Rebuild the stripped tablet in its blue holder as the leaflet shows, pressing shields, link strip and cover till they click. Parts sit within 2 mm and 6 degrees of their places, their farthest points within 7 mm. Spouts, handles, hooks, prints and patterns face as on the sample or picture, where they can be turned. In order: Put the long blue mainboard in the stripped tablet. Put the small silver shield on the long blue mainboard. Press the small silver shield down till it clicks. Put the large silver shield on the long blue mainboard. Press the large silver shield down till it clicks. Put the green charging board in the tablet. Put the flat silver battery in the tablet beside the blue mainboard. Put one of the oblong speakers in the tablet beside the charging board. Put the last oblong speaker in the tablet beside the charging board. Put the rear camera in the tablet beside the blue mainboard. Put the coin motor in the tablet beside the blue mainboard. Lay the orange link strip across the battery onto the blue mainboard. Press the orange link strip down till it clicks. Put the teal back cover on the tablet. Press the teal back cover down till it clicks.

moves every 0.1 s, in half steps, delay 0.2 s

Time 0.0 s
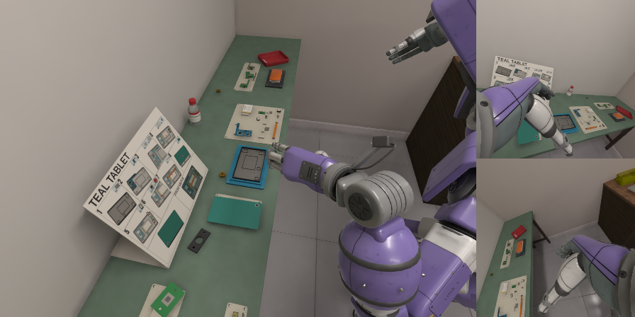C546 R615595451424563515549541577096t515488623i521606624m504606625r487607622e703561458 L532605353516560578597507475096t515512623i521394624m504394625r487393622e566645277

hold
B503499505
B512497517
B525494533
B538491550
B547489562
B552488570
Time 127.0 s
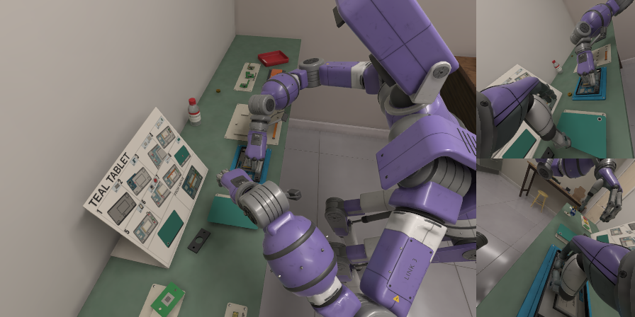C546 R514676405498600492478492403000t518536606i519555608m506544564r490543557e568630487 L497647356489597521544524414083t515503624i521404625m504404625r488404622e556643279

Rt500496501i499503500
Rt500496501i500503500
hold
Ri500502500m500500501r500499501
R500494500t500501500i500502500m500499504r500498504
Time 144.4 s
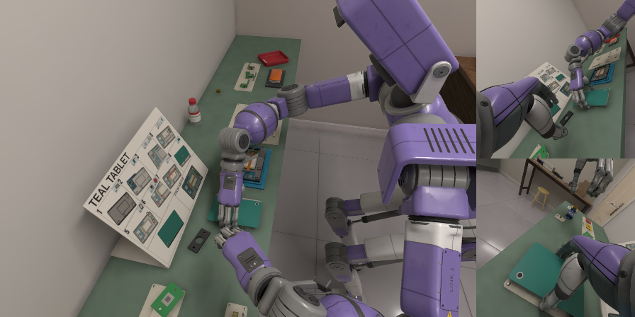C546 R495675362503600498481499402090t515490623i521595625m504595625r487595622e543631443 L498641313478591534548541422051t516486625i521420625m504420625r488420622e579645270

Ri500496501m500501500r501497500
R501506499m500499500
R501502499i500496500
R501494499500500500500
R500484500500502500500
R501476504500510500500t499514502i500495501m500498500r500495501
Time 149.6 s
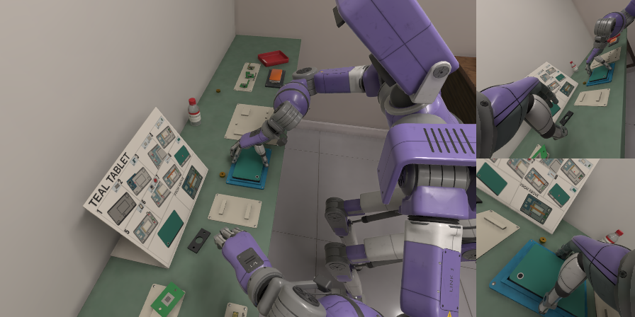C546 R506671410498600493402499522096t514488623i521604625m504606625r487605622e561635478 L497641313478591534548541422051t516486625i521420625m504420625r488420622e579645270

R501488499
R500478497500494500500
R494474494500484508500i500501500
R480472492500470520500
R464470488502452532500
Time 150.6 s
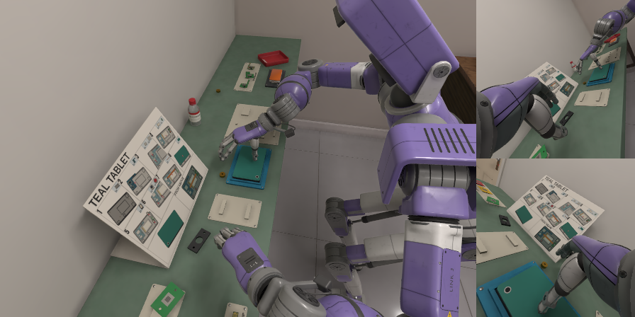C546 R496662407471595488408469475096t515488623i521604625m504606625r488606622e566631485 L498641313478591534548541422051t516486625i521420625m504420625r488420622e579645270

R496512499e511510505 L500500500
R500518500e507510501
R501520499
R500522500
R500530500
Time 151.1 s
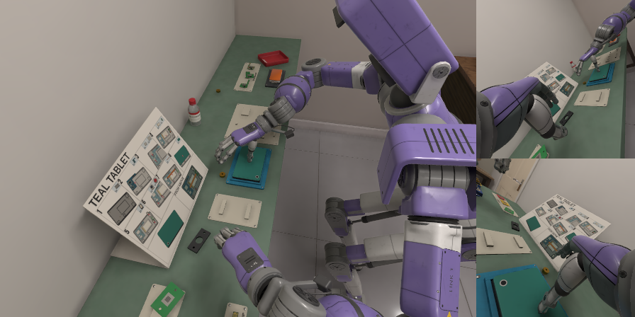C546 R494664406463592483417460461096t515488623i521604625m504606625r488606622e571632489 L498641313478591534548541422051t516486625i521420625m504420625r488420622e579645270

R499536501
R500540503
R499542504t502499500
R499542504
Rt503498499
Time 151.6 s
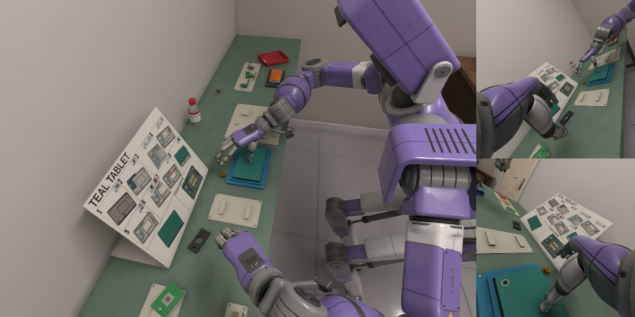C546 R495665406465592484417462460096t513490624i521604625m504606625r488606622e570632488 L498641313478591534548541422051t516486625i521420625m504420625r488420622e579645270

Rt503497499
hold
R500536503t503496499
R500526503t503495499
R500512503
R499492501
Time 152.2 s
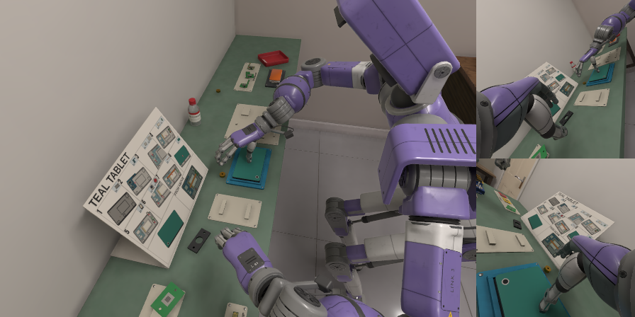C546 R494665406466593484416463460096t514491624i521604625m504606625r488606622e570631488 L498641313478591534548541422051t516486625i521420625m504420625r488420622e579645270

R500472503496500507500t503494498
R502452507496496507500t501497499
R507440521497490506500t499501500e516454527
R518422545499484504500t498503501
R528410566499480501500
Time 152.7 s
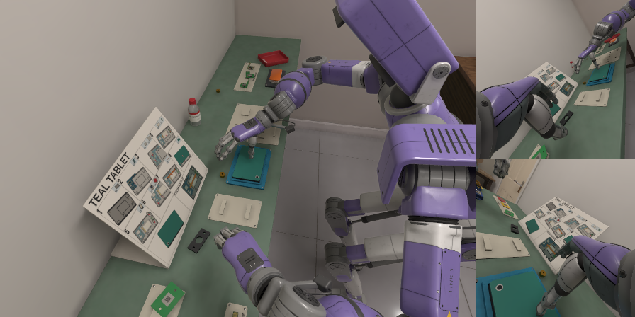C546 R495659407464592482418460459096t517485622i521604625m504606625r488606622e571630489 L498641313478591534548541422051t516486625i521420625m504420625r488420622e579645270

R534416574499478501500
R529432570499480501500
R522456552499486501500
R513474532
R506488514
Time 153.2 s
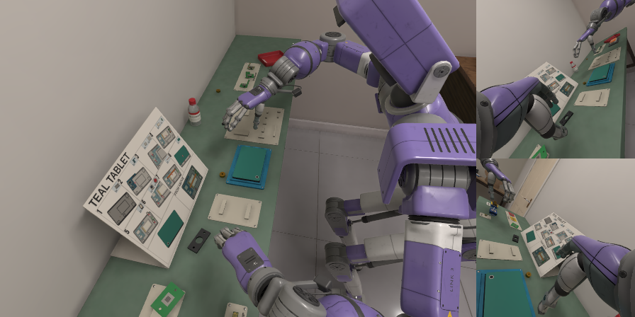C546 R501639422465591476427458447096t515488623i521604625m504606625r488606622e585612502 L498641313478591534548541422051t516486625i521420625m504420625r488420622e579645270

R500496503499498499500
hold
hold
hold
hold
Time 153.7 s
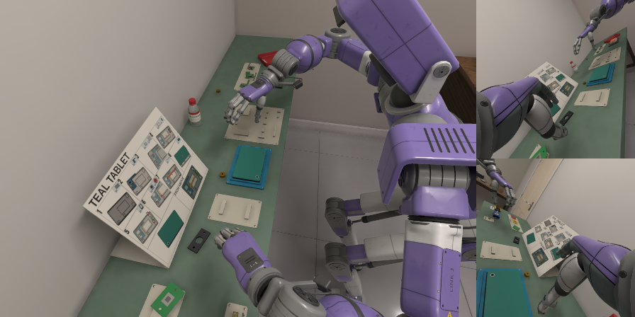C546 R502637425466591474428458445096t515488623i521604625m504606625r488606622e589609503 L498641313478591534548541422051t516486625i521420625m504420625r488420622e579645270

hold
R499502501
hold
hold
hold
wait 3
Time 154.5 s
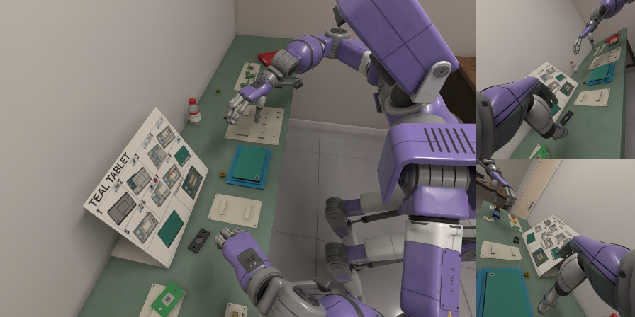C546 R502637425466591474428458445096t515488623i521604625m504606625r488606622e589610503 L498641313478591534548541422051t516486625i521420625m504420625r488420622e579645270

hold
hold
hold
hold
hold
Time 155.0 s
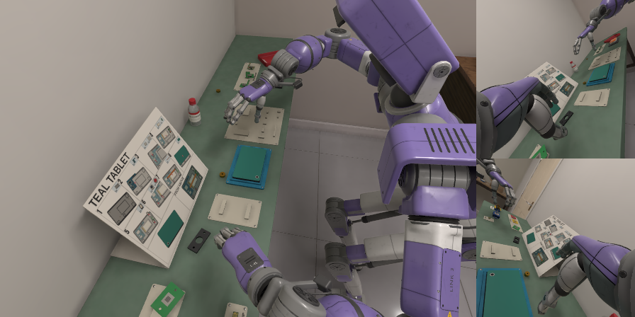C546 R502637425466591474428458445096t515488623i521604625m504606625r488606622e589610503 L498641313478591534548541422051t516486625i521420625m504420625r488420622e579645270

done
